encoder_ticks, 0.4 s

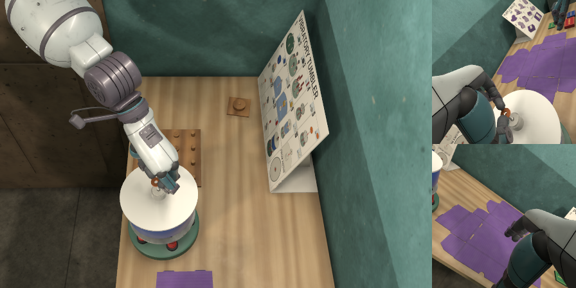R joints 54 42 -37 137 30 -104 55, 563 -149 207, 0 -1 -100, 100 0 0, 119, tips 21 -14 152, 30 130 154, 6 130 154. L joints 131 60 -121 110 95 -35 -1, 701 216 243, 4 -3 -100, -67 74 -5, 4, tips 24 -40 133, 27 -73 136, 9 -55 81. Torso joints 496. Base. Camera 756 -258 1098, 7 55 -83, 100 -8 3
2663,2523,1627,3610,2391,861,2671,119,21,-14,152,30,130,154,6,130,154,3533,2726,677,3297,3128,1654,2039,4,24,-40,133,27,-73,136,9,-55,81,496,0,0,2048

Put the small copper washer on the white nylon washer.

2663,2523,1628,3610,2391,861,2671,119,21,-14,152,30,130,154,6,130,155,3528,2722,678,3292,3128,1657,2037,0,25,-43,132,28,-70,134,9,-55,81,496,0,0,2048
